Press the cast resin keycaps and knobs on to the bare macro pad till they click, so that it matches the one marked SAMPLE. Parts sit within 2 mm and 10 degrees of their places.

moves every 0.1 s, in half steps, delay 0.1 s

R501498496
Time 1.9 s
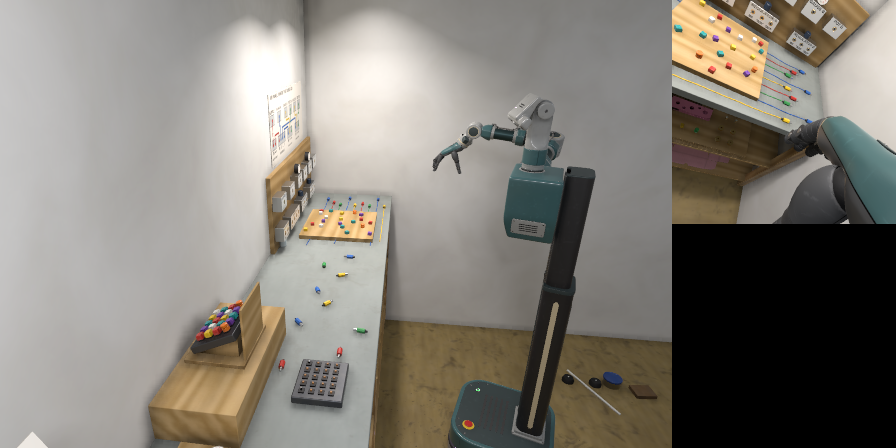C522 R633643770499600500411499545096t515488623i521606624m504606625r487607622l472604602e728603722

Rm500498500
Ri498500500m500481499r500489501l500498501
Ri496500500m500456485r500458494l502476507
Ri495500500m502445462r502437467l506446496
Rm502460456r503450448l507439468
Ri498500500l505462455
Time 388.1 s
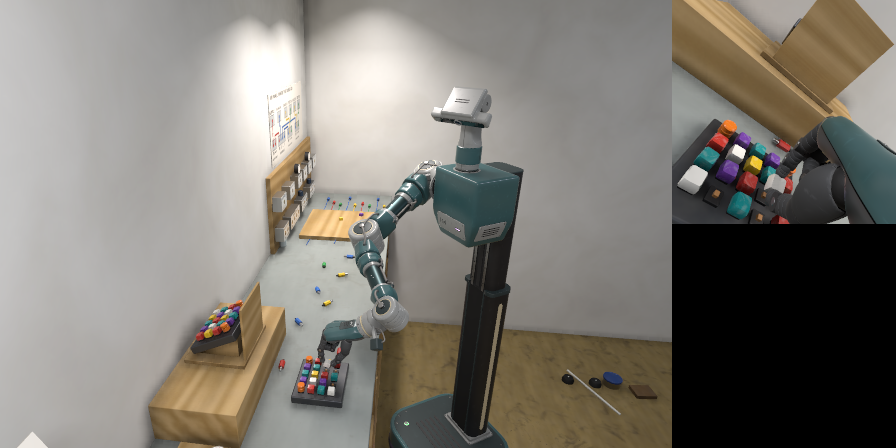C522 R493695493471595507406470517005t515532625i515561626m507545567r490541559l478541554e524640566

hold
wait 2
R501500502
R502502506
hold
R501500504
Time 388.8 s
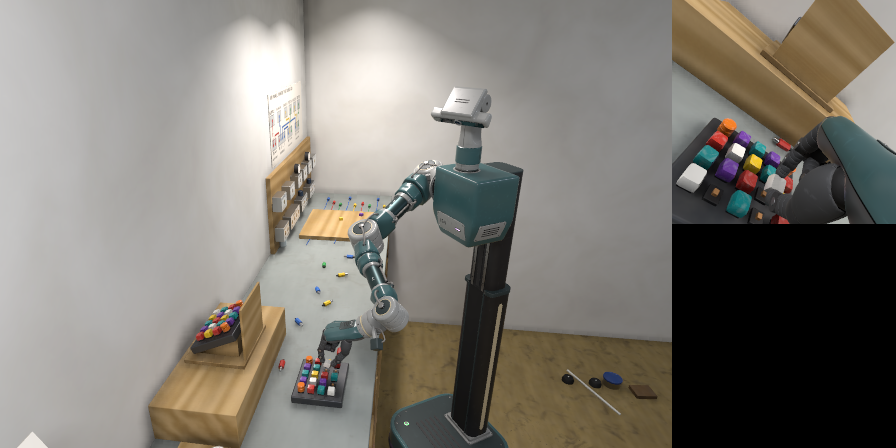C522 R493696493471595507406470517005t515532625i515561626m507545567r490541559l478541554e524640567

hold
hold
R499510502499496498500
R497520505499494496500
R497520505
R501512502e505514503
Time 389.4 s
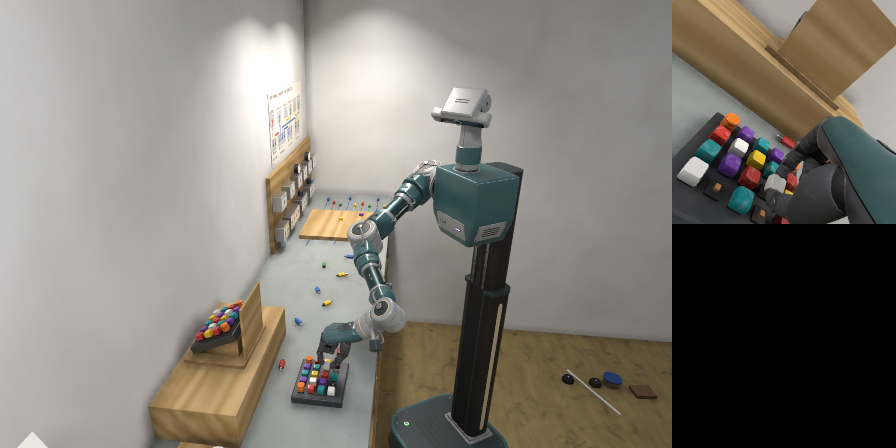C522 R492699494473596506405472515005t515532625i515561626m507545567r490541559l478541554e523641568

R504508499e509518502
R504508501e509518502
hold
hold
hold
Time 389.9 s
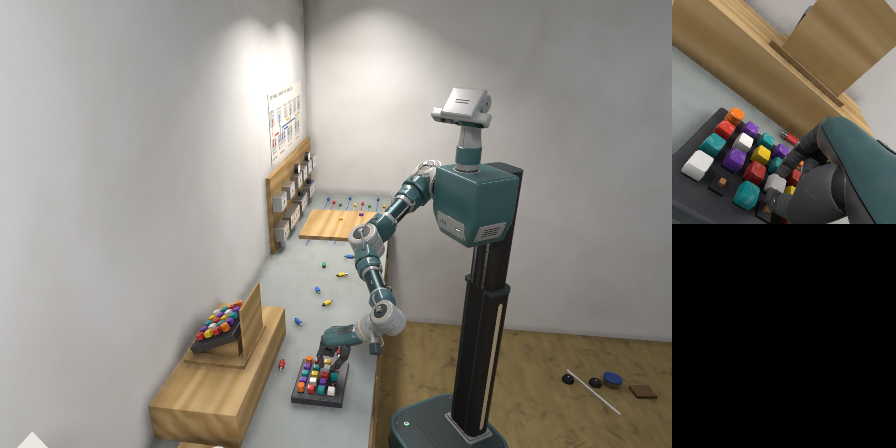C522 R493701494473596506405472514005t516533625i515561626m507545567r490541559l478541554e524645569

Rt500503499i500497499
Rt500501500i500500501
Rt500499500i500501500
Rt500498500i500502500
Rt500497500i500503500
R500500500t500497500i499504500
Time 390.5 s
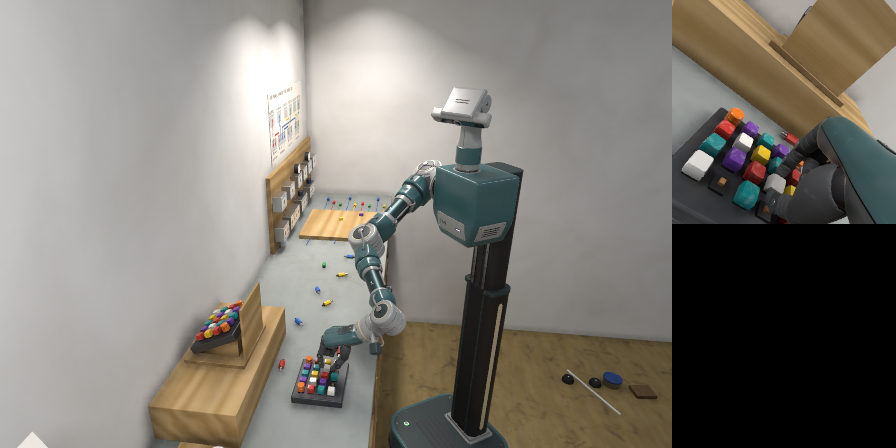C522 R493701494473596506405472514006t515531625i515562626m507545567r490541559l478541554e524645569

Rt500495500i499505500
Rt500495500i499506500
Rt500494500i499507500
Rt500494501i499508501
Rt500494501
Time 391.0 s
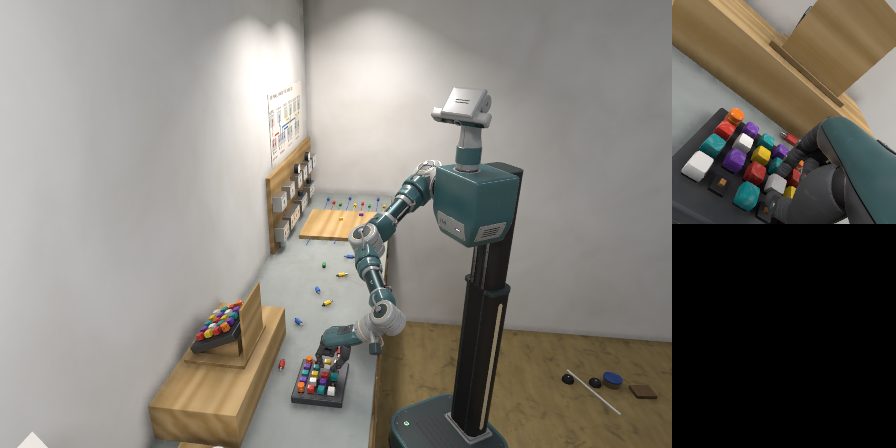C522 R492701494473596506405472514008t516530624i515563624m507545567r490541559l478541554e524645569

Ri499508502
Rt500493502i499509502
hold
Rt500492502i499510502
hold
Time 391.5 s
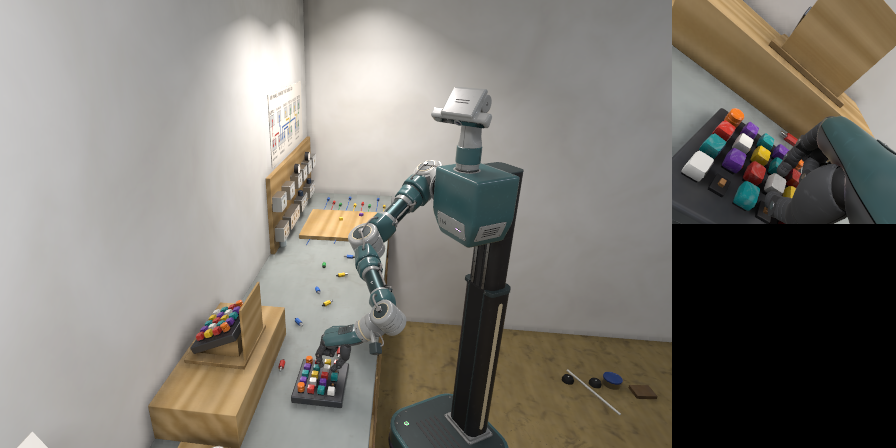C522 R493700494473596506405472514009t516530624i516564625m507545567r490541559l478541554e524645569

R501502502t500491501i498511502
R501500502t500490501
R501496502
R501492502498500494500t500489502i498512502
R502486501496500487500i500501500
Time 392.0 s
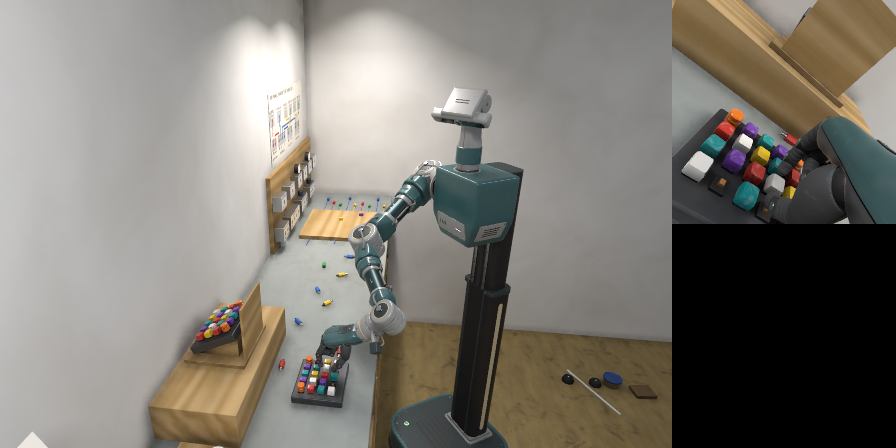C522 R492700494473596506405472514015t516528624i514570626m507544567r490541559l478541554e524644569

R506482500496500476500t499493501i501493499
R510482499495500468500t499498500i501492499m500500501r500500501l500500501
R510486499494502464500t500506499m500499503r500500502l500499502e480476510
R512490499492502465500t500507499m500498504r500500503l500499504e477470508
R510494499494502472500t500506499i500498499m500499504r500500503l501499504e483476507
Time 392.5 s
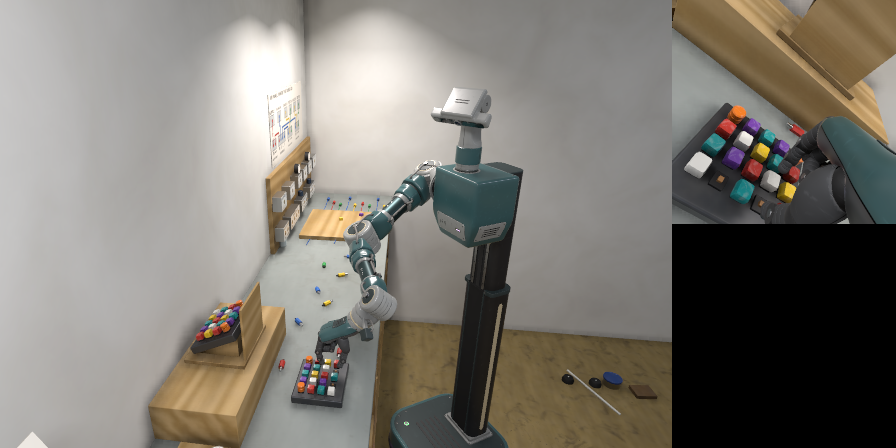C522 R495697493495600502401494516019t515522625i515567626m507544568r490541560l478540555e520642572

Rm500499503r500500503l501499503e495492504
Ri500499500l500500502
Rm499500502r500500502l500500501
hold
R502502499r500499501
R504506499m500501501r500499501
